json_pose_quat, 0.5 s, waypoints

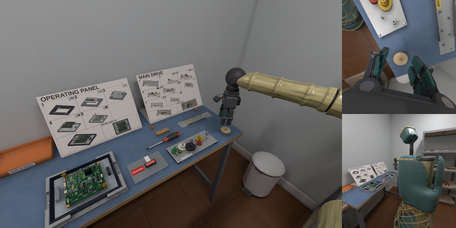R 657 -523 106, 0 1 -100, 89 -45 -1, 60. Base. Head -20 35. Camera 133 -31 605, 77 -27 -58, -33 -94 0
{"arm": {"position": [0.657, -0.523, 0.106], "rotation": [0.005, -0.852, -0.523, -0.001], "gripper": 0.060}, "base": [0.000, 0.000, 0.000], "head": [-0.341, 0.619]}

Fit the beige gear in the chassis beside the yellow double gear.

{"arm": {"position": [0.659, -0.548, 0.079], "rotation": [0.002, -0.852, -0.523, 0.001]}}
